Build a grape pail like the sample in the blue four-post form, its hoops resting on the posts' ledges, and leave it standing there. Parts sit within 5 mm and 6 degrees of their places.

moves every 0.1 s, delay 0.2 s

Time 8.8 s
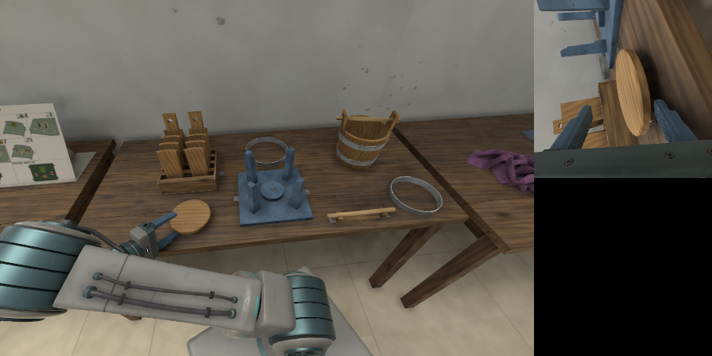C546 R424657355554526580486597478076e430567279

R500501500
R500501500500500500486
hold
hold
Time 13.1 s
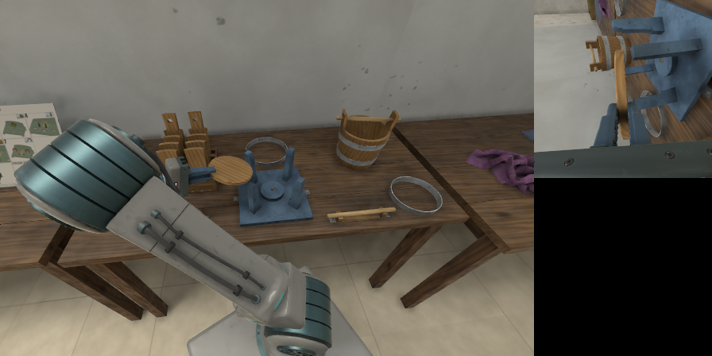C545 R461617375584526548477597487011e453543294

R547496526500513500500
R545499525501512500500
R541505522501511499500
R530518516500508499500
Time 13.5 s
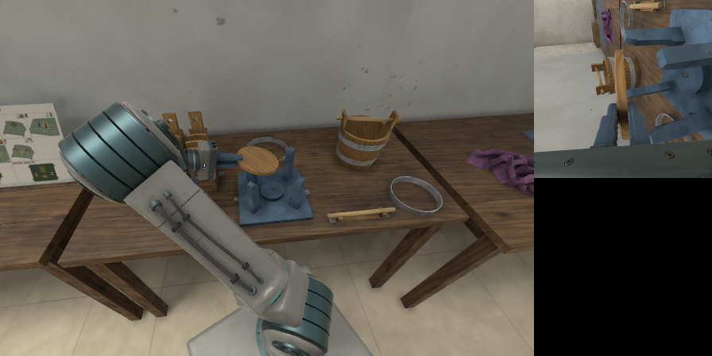C546 R481615385592526531475597491011e456544303

R519532511500505500500
R508542505
R502545501
R500546499
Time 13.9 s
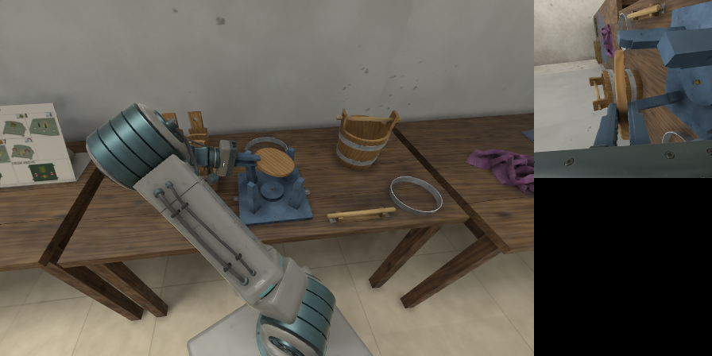C546 R493624392594526521475597494011e454549314

R500544499
R500537500
R499527500
R500514500
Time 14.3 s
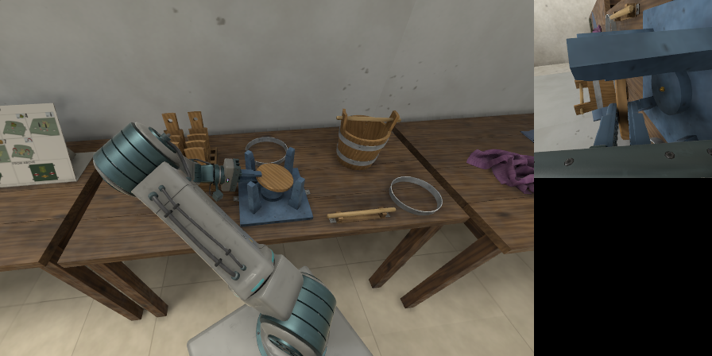C546 R493642392594526521475597494011e447560320

hold
hold
hold
R499506499500500499500
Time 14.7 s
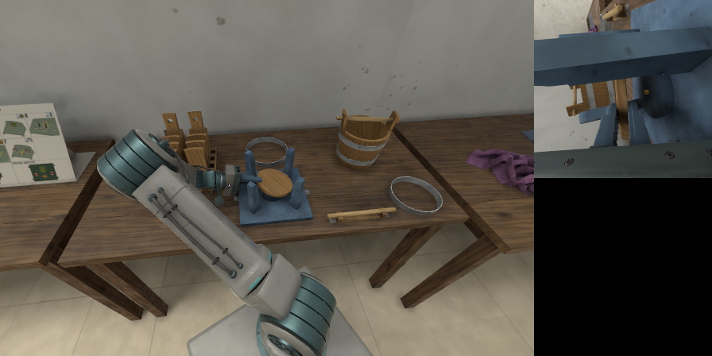C546 R493647392594526521475597494011e444565322

R498512499
R497515500500501499500
R497513500500501499500
R499508500
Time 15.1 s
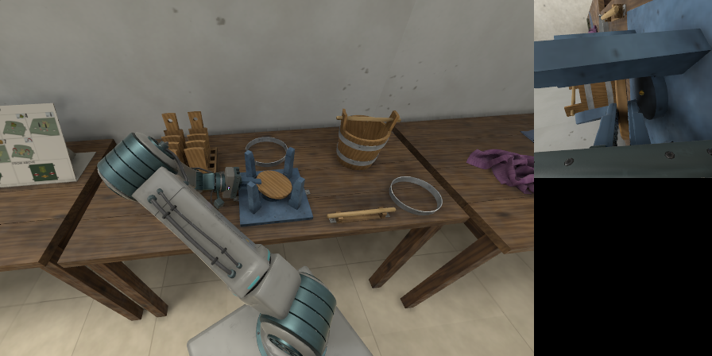C546 R492650391594525521475597494011e443567323

R500504500
hold
hold
R500500500500500500510
hold
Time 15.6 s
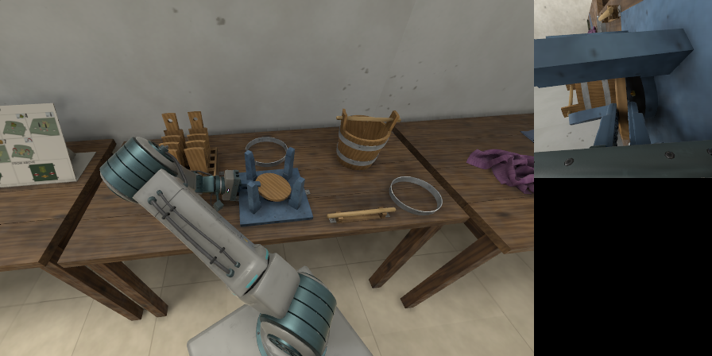C546 R492653392595525520476597494011e442570324

hold
hold
R500501500500500500516
hold
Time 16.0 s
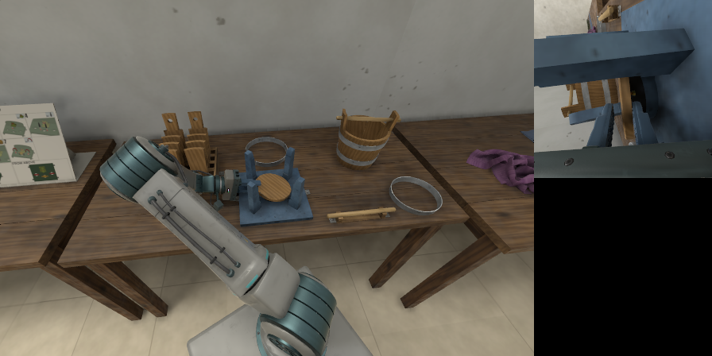C546 R492653392595525520476597494022e442570324

R500501500500500500516
hold
R500501500500500500512
hold
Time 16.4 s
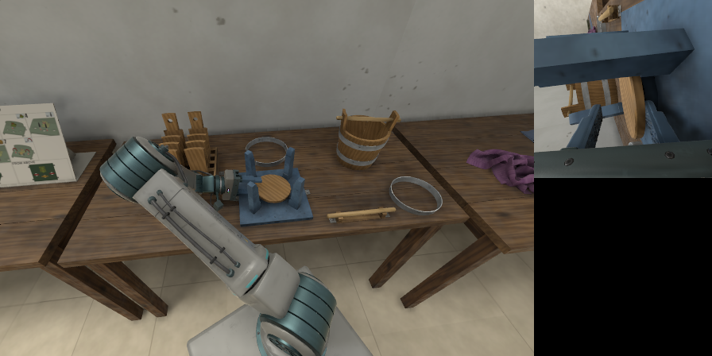C546 R492653392595525520476597494054e442570324

R500501500500500500507
hold
hold
hold
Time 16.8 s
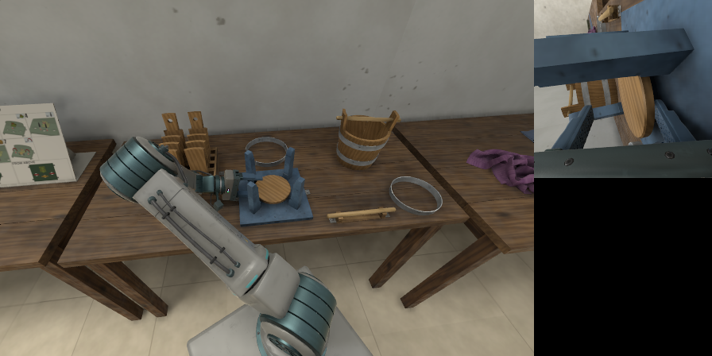C546 R492653392595525520476597494073e442570324

R489500497
R478497495
R474492494
R479484495
R488471497
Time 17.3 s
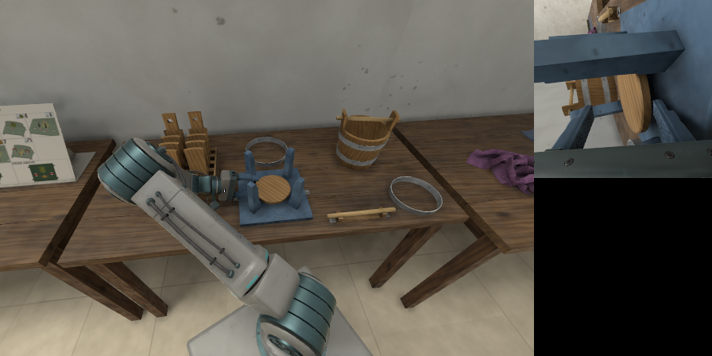C546 R487652391595525520476597494073e441570323

R496459499500500501500
R503451500502501504500
R507448500503502508500
R511449500504503512500
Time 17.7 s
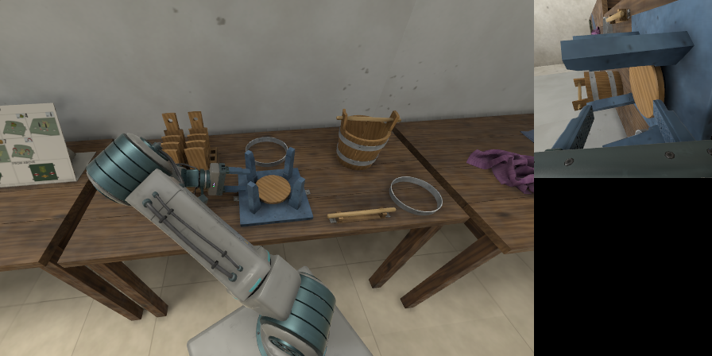C546 R481640389594526521475597494073e444562318

R518452501506503514493
R530463502507504515500
R540474504506504516487
R549487505506504516500
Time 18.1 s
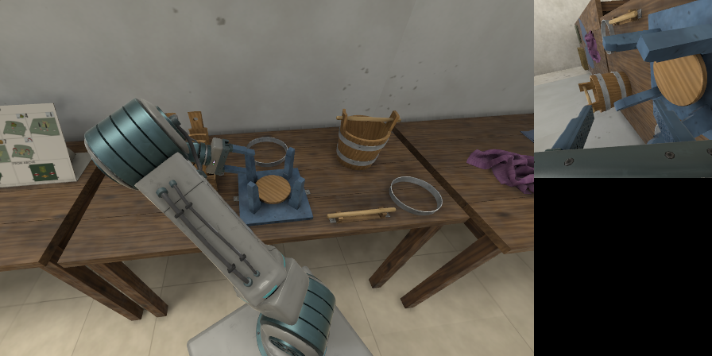C546 R486619389590539519460592501072e458544311

R553496505506503515493
R553501505506503514500
R553502505505503514493
R554503505505503514500
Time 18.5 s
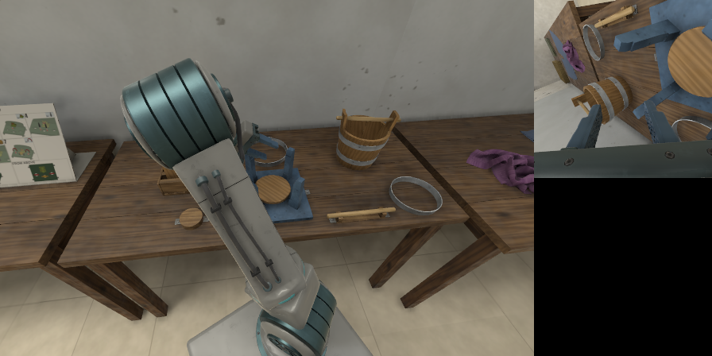C545 R505612391580557519441580512052e477532307

R554503505505503514494
R553505505505503513500
R553507504505503513495
R553509504505502512500
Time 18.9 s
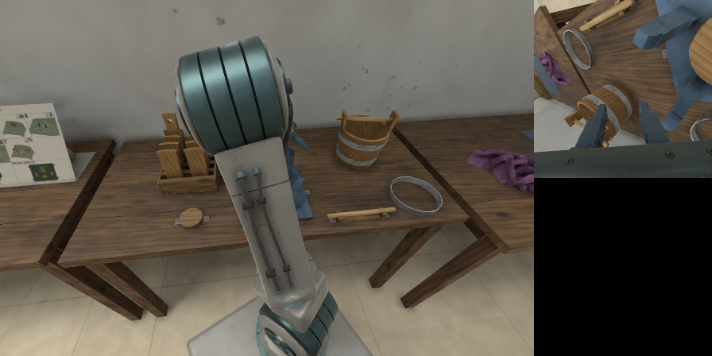C545 R528612393568570521427565520039e491527304

R553511503505502511500
R552514502505502511500
R551517502504502510496
R551519501504502509500
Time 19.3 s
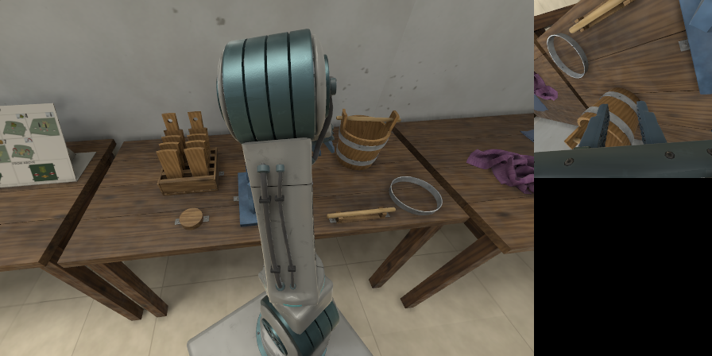C545 R550616394556580524418550527034e500526305

R550521501504502509500
R550522500504502508500
R550524499503502508500
R549525499503501508500
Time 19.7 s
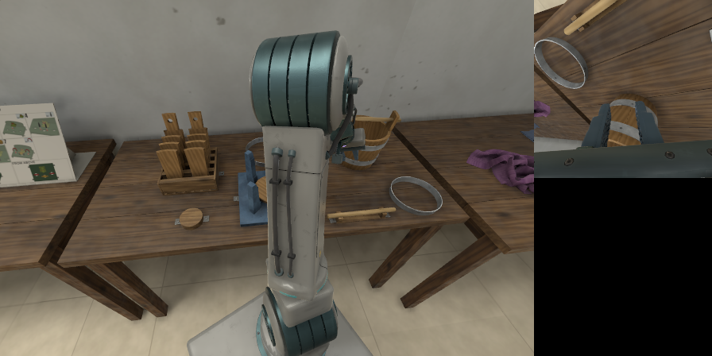C546 R572623394545585527412536532030e509528313

R549525498503501507500
R550525498503502507500
R548526499503502507500
R547527501503501507500
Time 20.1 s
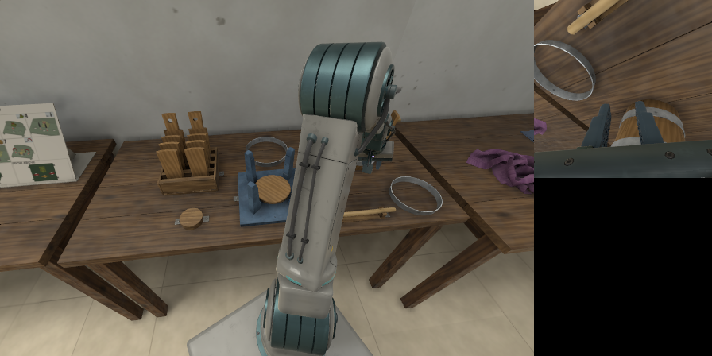C546 R593634394536589529410525536030e524532321

R543530502503501506500
R535534506502501505500
R526537509
R517533510501500501500
